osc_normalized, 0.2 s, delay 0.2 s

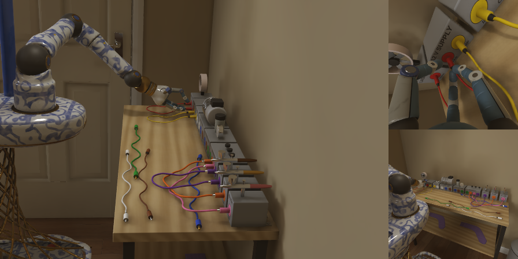R 623 331 41, 86 9 -50, -50 -5 -86, 14, tips 0 -32 146, 5 3 148, -6 4 147. Base. Camera 420 -1585 660, 13 93 -35, 99 -11 6

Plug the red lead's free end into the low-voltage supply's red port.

[0.018, -0.005, 0.007, 0.010, -0.110, 0.004, 0.79, 0.000, 0.000, 0.000, 0.000, 0.000, 0.000, 0.000, 0.000, 0.000, 0.000, 0.000, 0.000]
